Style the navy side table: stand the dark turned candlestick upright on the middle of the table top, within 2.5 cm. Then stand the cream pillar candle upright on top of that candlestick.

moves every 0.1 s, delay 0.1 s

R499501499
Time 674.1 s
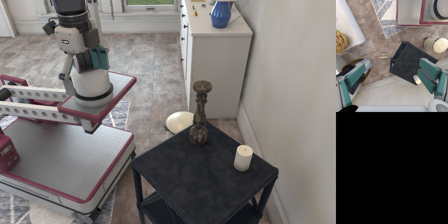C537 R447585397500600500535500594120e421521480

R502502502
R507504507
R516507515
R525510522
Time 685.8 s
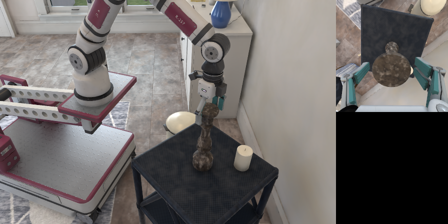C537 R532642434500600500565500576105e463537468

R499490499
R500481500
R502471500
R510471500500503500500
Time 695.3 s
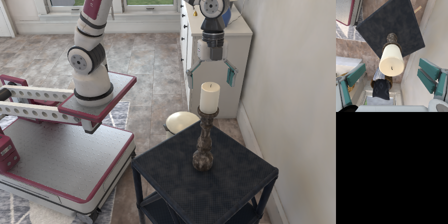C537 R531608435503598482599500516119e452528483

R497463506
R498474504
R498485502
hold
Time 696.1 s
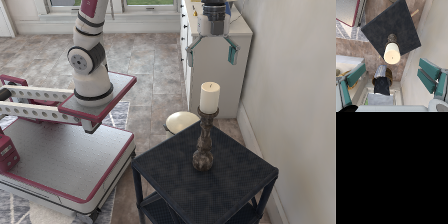C537 R531596437503598483599500516119e449526485

hold
hold
hold
hold
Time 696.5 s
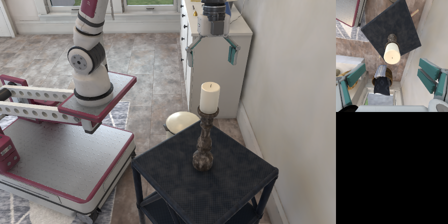C537 R531596437502598483599500516119e449526485

done
